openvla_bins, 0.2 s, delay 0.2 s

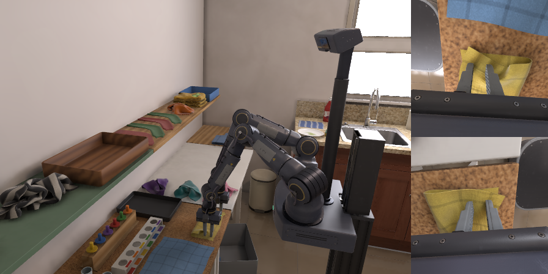R 66 404 1622, -1 95 33, 96 10 -25, 20. L 13 464 1450, -2 95 32, -96 -10 25, 20. Base. Camera 1670, 1 -94 -33

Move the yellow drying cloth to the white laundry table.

125 106 123 128 128 128 67 123 107 120 127 128 128 67 128 128 128
